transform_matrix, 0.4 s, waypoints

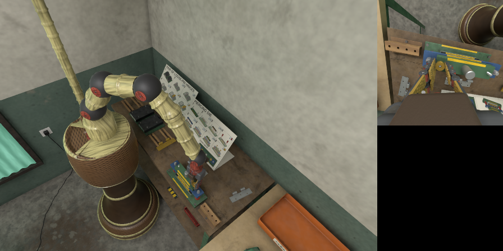R 419 -421 968, 0 0 -100, -44 90 0, 26. Base. Camera 113 -937 2173, 29 58 -76, 91 -41 3
matrix: -0.898 -0.440 -0.001 0.419 -0.440 0.898 0.003 -0.421 0.000 0.003 -1.000 0.968; gripper: 0.026
base: 0.000 0.000 0.000

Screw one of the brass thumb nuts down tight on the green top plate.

matrix: -0.901 -0.434 -0.002 0.418 -0.434 0.901 0.004 -0.421 0.000 0.004 -1.000 0.968; gripper: 0.036
